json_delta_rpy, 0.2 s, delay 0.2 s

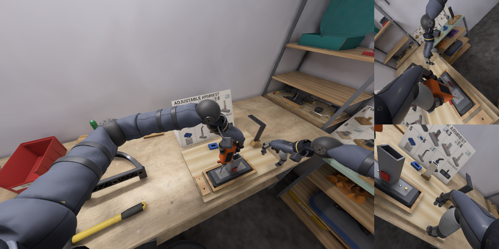R 537 -350 120, 0 0 -100, 86 50 0, 58, tips 15 9 124, 24 81 125, 6 85 125, -10 40 66, -21 39 60. L 453 -114 241, 0 0 -100, -33 94 0, 36, tips 13 -21 124, 20 -71 125, 4 -72 125, -13 -71 122, -28 -67 109. Base. Head 7 41. Camera 134 11 646, 75 10 -66, 13 -99 0

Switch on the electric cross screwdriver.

{"right": {"grip": 0.43, "thumb": {"thumb_x": -0.1, "thumb_y": -1.4, "thumb_z": 0.0}, "index": {"index_x": 0.0, "index_y": -2.0, "index_z": 0.1}, "middle": {"middle_x": 0.0, "middle_y": -0.3, "middle_z": 0.0}}, "left": {"grip": 0.22, "thumb": {"thumb_x": 0.9, "thumb_y": 0.4, "thumb_z": -1.0}}}
